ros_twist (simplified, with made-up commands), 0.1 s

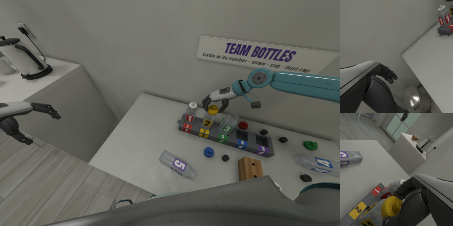R 442 -284 195, 3 -1 -100, 44 90 0, 43, tips 15 15 124, 21 73 125, 4 74 125. L 397 373 292, 0 0 -100, -90 43 0, 85, tips 15 3 124, 21 -97 125, 4 -97 125. Base. Camera 127 -13 621, 61 -11 -78, -18 -98 0

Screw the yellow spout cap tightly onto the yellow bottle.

right_twist: {linear: {x: 0.005, y: 0.000, z: 0.003}, angular: {x: -0.01, y: 0.00, z: -1.23}}
right_gripper: {position: 0.029}
right_thumb: {thumb_x: 0.000, thumb_y: 0.000, thumb_z: 0.000}
right_index: {index_x: 0.000, index_y: 0.000, index_z: 0.000}
right_middle: {middle_x: 0.000, middle_y: 0.000, middle_z: 0.000}
left_twist: {linear: {x: 0.000, y: 0.000, z: 0.000}, angular: {x: 0.00, y: 0.00, z: 0.00}}
left_gripper: {position: 0.085}
left_thumb: {thumb_x: 0.000, thumb_y: 0.000, thumb_z: 0.000}
left_index: {index_x: 0.000, index_y: 0.000, index_z: 0.000}
left_middle: {middle_x: 0.000, middle_y: 0.000, middle_z: 0.000}
cmd_vel: {linear: {x: 0.000, y: 0.000}, angular: {z: 0.00}}
